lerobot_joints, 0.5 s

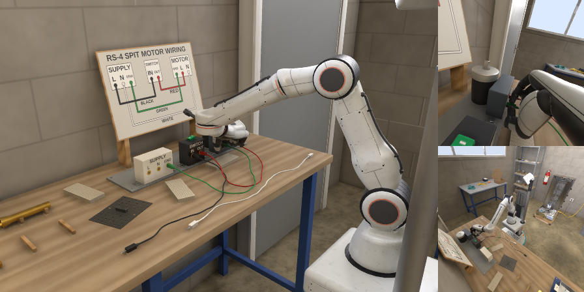R joints -15 20 100 -90 84 118, 698 -64 887, 42 -30 -86, -4 -95 31, 0, tips 22 53 154, 26 81 157, 9 64 89, -15 61 79, -31 60 72. Torso joints 327. Base. Camera -216 930 1407, 64 -68 -36, -73 -68 -1
{"j1.pos": -14.8, "j2.pos": 20.4, "j3.pos": 99.7, "j4.pos": -89.9, "j5.pos": 83.9, "j6.pos": 118.3, "grip.pos": 0, "thumb_x.pos": 22.1, "thumb_y.pos": 52.9, "thumb_z.pos": 153.5, "index_x.pos": 26.5, "index_y.pos": 80.7, "index_z.pos": 156.8, "middle_x.pos": 9.1, "middle_y.pos": 63.7, "middle_z.pos": 89.4, "ring_x.pos": -14.6, "ring_y.pos": 60.7, "ring_z.pos": 79.2, "little_x.pos": -31.3, "little_y.pos": 59.7, "little_z.pos": 72.1, "t1.pos": 326.7, "forward.pos": 0.0, "left.pos": 0.0, "turn_left.pos": 0.0}

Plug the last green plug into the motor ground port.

{"j1.pos": -15.1, "j2.pos": 17.6, "j3.pos": 103.3, "j4.pos": -89.7, "j5.pos": 83.9, "j6.pos": 118.6, "grip.pos": 5, "thumb_x.pos": 22.9, "thumb_y.pos": 45.7, "thumb_z.pos": 153.8, "index_x.pos": 26.7, "index_y.pos": 87.3, "index_z.pos": 156.1, "middle_x.pos": 9.1, "middle_y.pos": 62.7, "middle_z.pos": 91.4, "ring_x.pos": -14.6, "ring_y.pos": 59.7, "ring_z.pos": 81.2, "little_x.pos": -31.3, "little_y.pos": 58.7, "little_z.pos": 74.1, "t1.pos": 326.8, "forward.pos": 0.1, "left.pos": 0.0, "turn_left.pos": 0.0}
